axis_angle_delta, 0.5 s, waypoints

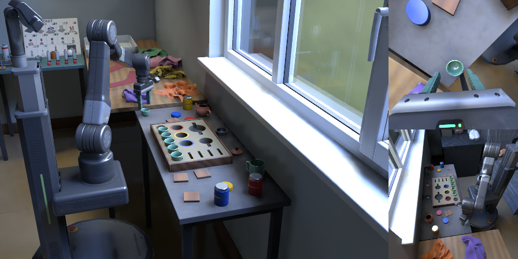R 345 396 803, 0 -1 -100, -72 -70 0, 64. Base. Camera 4 -1598 1584, 26 87 -42, 96 -29 0

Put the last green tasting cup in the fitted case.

position: 0.1 -1.0 -1.7; rotation: -0.09 0.05 -0.99 0.5
